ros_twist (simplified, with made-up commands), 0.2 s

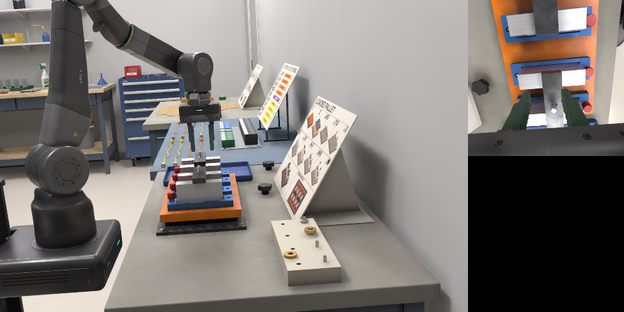R 405 205 162, 1 0 -100, -100 0 -1, 42. Base. Camera 449 -1183 454, 3 97 -23, 100 -4 -6

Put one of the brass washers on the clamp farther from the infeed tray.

twist: {linear: {x: 0.082, y: -0.233, z: 0.038}, angular: {x: 0.00, y: 0.00, z: 0.00}}
gripper: {position: 0.042}
cmd_vel: {linear: {x: 0.000, y: 0.000}, angular: {z: 0.00}}
